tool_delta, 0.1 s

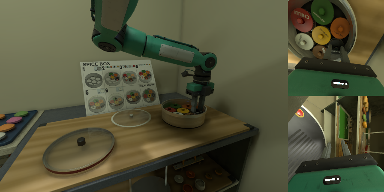R 176 608 68, -69 55 47, -36 -83 43, 34. L 236 244 558, -2 100 4, 93 0 37, 28. Base. Camera 1127, 0 31 95, 100 2 0

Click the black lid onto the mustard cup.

R500500500 L501500486500500500501 B500500500
